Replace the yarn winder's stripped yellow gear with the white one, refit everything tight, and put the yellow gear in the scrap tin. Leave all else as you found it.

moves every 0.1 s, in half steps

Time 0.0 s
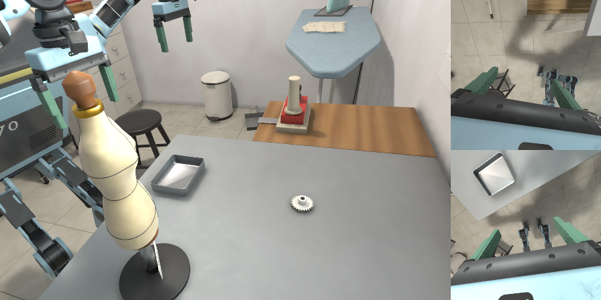C534 R430556375499600500445500417110e368515332 L459554486500600500445500416110e416515548

hold
B500501498
B500505492
B500510483
B500514475
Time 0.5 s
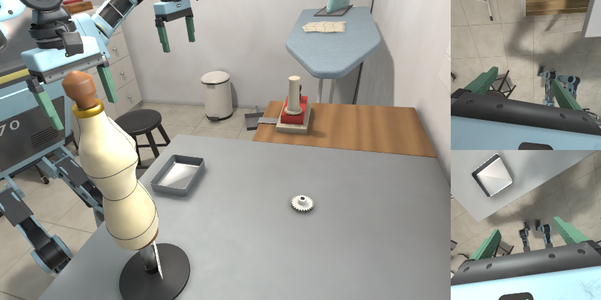C534 R429556374500600500443500418110e366515332 L461554484501600500443500418110e420515548

B501519468
B501523460
B501527454
B502530448
B502533443
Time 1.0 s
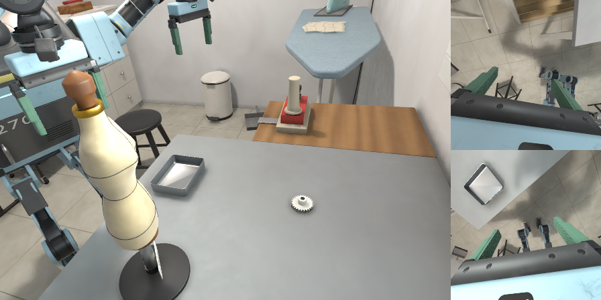C534 R425556368500600500429500429110e357515338 L475554471501600500430500429110e443514542

B502534440
B502536437
B503537435
B503538434
B502538435
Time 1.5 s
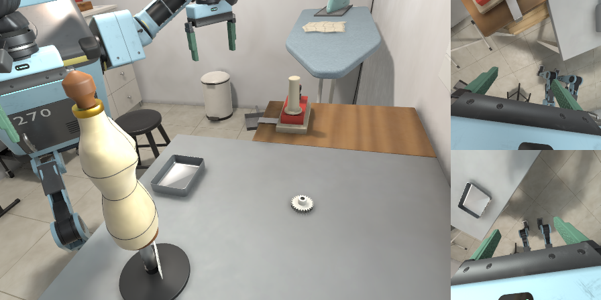C534 R417556361500600501414500448110e344515348 L491554449500600500415500448110e475514526

B502536436
B502535439
B502533443
B502530447
B502527453
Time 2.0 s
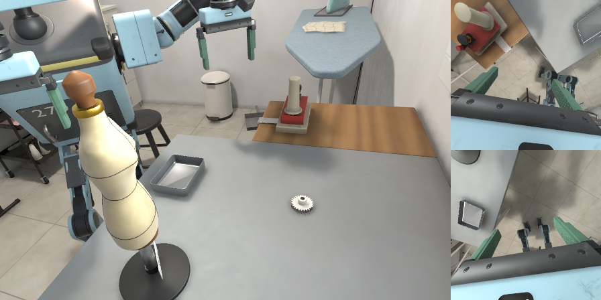C534 R409556357500600501405500468110e334515360 L500554427500600500405500468110e502514505

B501523459
B500519466
B500515473
B500511482
B500506490
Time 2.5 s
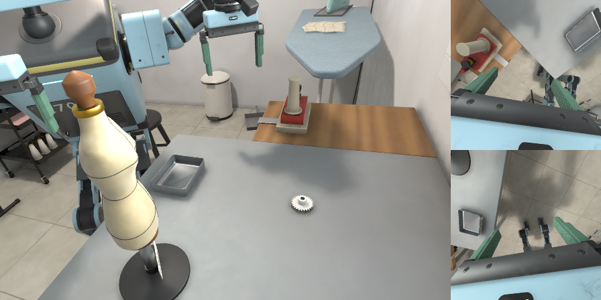C534 R404556356500600501402500478110e330515368 L502554416500600500403500478110e514514491

hold
hold
hold
hold
hold
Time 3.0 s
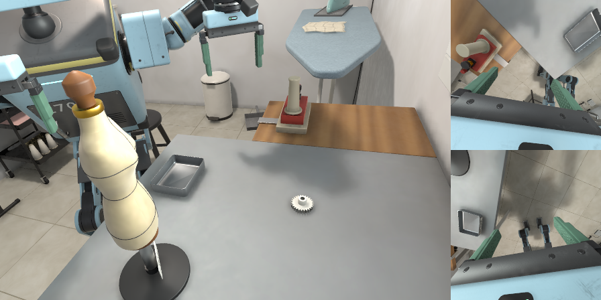C534 R404556356500600501402500478110e330515368 L502554416500600500402500478110e514515491

L513502502500506500460
L528504502500512500460
L555508506500522500460e507520508
L578510509500532500460e503514512
L597512511500542500473e498506513
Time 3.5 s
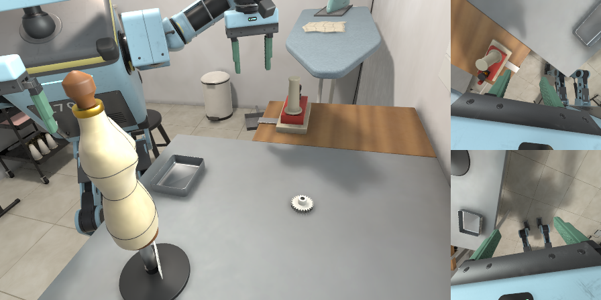C534 R404556356500600501402500478110e330515368 L515556417500600500400500497053e516518492

L607514513500546500500e504514506
L602512514501544498500e504508500
L590512512501538498500e502500496
L565508507501526498500e501498494
L540504504501516498500
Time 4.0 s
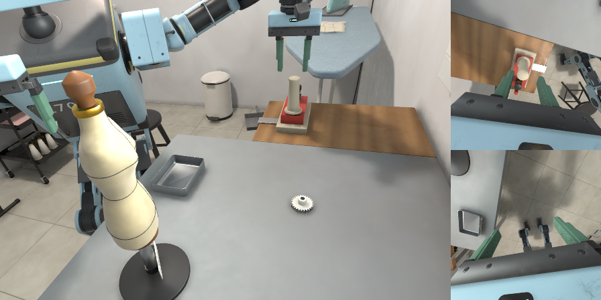C534 R404556356500600501402500478110e330515368 L538559420499600500405499530048e516520492

L519502502501508498500
L506500501
hold
hold
L498510504
L497522507
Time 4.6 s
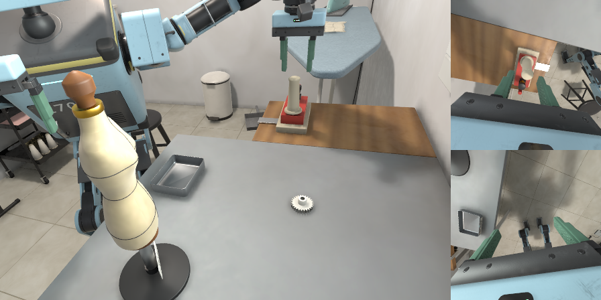C534 R404556356500600501402500478110e330515368 L540559420500600500405500532048e517521492

L497538507
L496552503
L497558501
L497554501
L499540502498502499500
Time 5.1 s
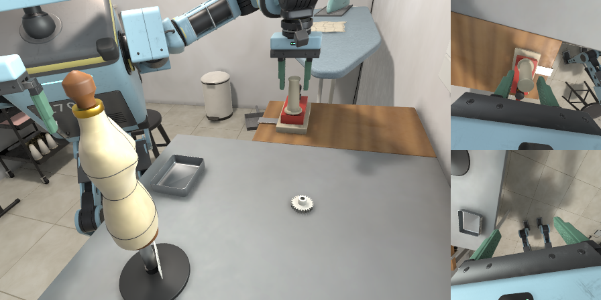C534 R404556356500600501402500478110e330515368 L539572421500600500405500532048e518525495

L500526500
L500512500500500500500
hold
hold
L500500500500500500470
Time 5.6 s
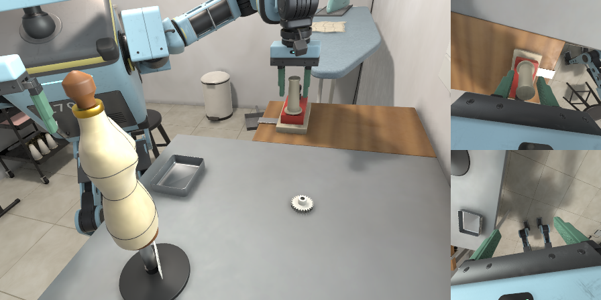C534 R404556356500600501402500478110e330515368 L539576421500600500405500532048e518526495

hold
hold
hold
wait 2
L500492500
L500484500
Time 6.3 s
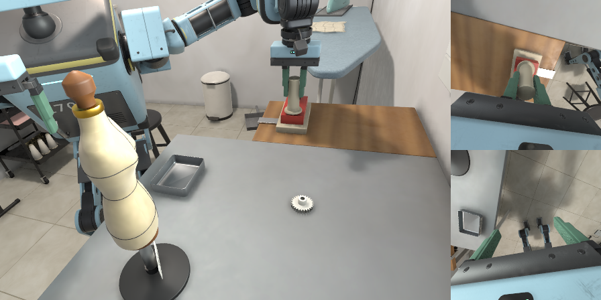C534 R404556356500600501402500478110e330515368 L539576421500600500405500532027e518526495

L500476500
L500466500
L500476500
L500482500
L500490500
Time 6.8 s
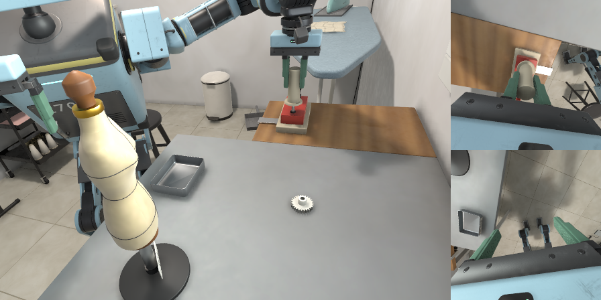C534 R404556356500600501402500478110e330515368 L539569421500600500405500532027e517525495

hold
hold
hold
L500490500
L499478497500502500500
L496472489500510500500
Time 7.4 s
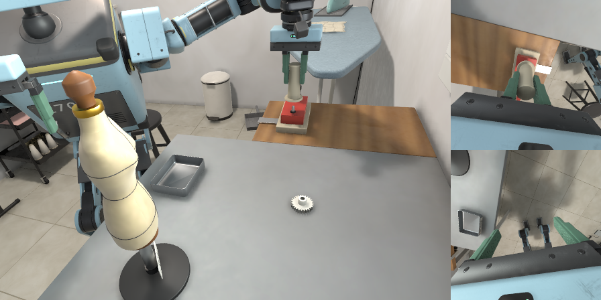C534 R404556356500600501402500478110e330515368 L539566421500600500406500534027e517524494

L492476479500522500500
L487496463500538500500
L480518448500552500500e514510456
L475534437500564500500e511500450
L474542430499570502500e506488445
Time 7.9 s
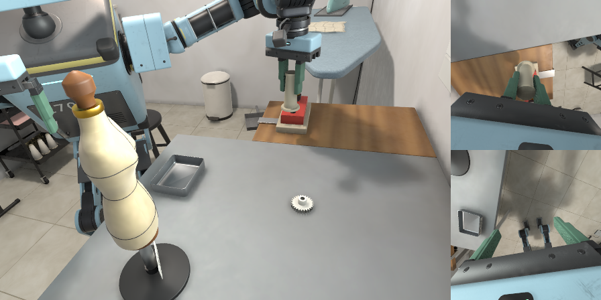C534 R404556356500600501402500478110e330515368 L534569408500600501430500572027e520526485

L472544429499572502500e502480441
L475546432497570501500e497478441
L480554444498558499500e499490451
L486560460498540499500e502502463
L492552479497522501500
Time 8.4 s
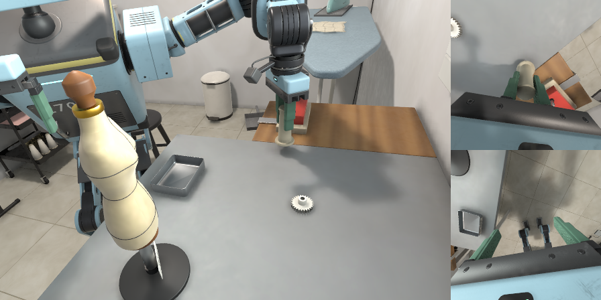C534 R404556356500600501402500478110e330514368 L528584393500600501475499597027e520522470

L497540492
L498526499
L499518502
hold
hold
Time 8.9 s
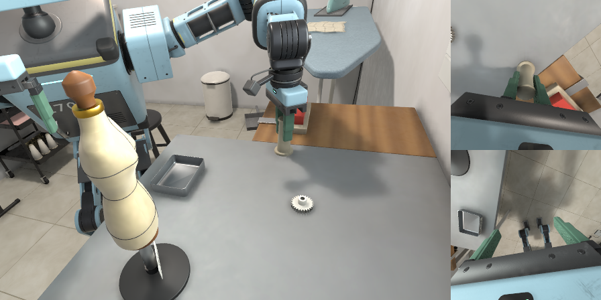C534 R404556356500600501402500478110e330515368 L528589393500600500476500597027e521524470

L500502500500500500518
hold
hold
hold
L500498500
L500488500
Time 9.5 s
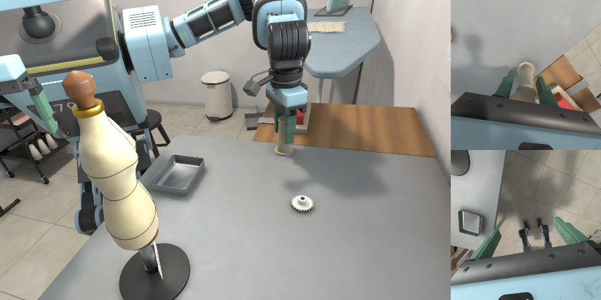C534 R404556356500600501402500478110e330515368 L528589393500600500476500597045e521524470

L500472500
L501446498
L502426501
L506424512500506500500
L507436519502512501500
